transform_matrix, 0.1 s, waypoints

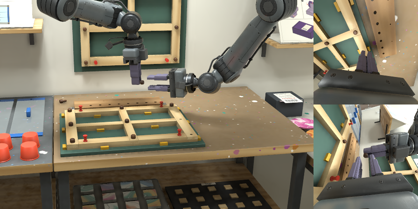R 249 10 125, 50 86 -9, 4 8 100, 26. L 275 61 126, -4 -8 -100, 86 -50 0, 7. Base. Camera -1323 326 608, 92 -20 -33, -20 -98 2
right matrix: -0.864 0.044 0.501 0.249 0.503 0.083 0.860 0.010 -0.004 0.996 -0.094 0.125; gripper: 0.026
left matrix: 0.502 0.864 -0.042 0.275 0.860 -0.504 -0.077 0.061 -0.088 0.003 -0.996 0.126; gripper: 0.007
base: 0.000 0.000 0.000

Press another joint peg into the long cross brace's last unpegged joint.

right matrix: -0.864 0.044 0.501 0.259 0.503 0.083 0.860 0.031 -0.003 0.996 -0.094 0.123
left matrix: 0.495 0.868 -0.042 0.276 0.864 -0.497 -0.079 0.061 -0.090 0.003 -0.996 0.126; gripper: 0.000
